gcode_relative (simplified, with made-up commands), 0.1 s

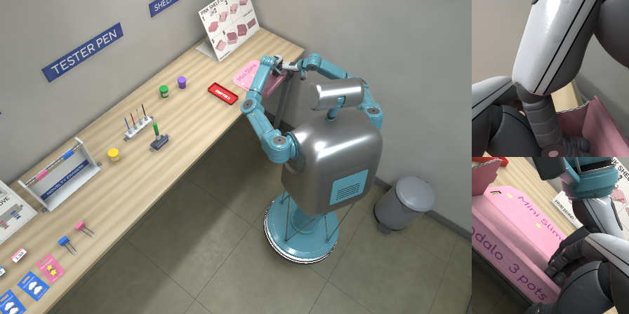R 657 -70 847, 14 9 -99, 80 57 16, 38, tips 15 29 124, 21 82 125, 4 82 125. L 735 -67 847, 19 -21 -96, -64 72 -28, 51, tips 15 -12 124, 21 -77 125, 4 -78 125. Base. Camera -481 756 2143, 48 -24 -84, -37 -93 5

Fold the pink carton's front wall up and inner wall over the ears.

T1 G91 G1 X0.0 Y0.0 Z0.0 A0.0 B0.0 C0.0 S35.2
T2 G91 G1 X0.0 Y0.0 Z0.0 A0.0 B0.0 C0.0 S70.6
T2 M100 (thumb) -0.2 1.5 -0.1
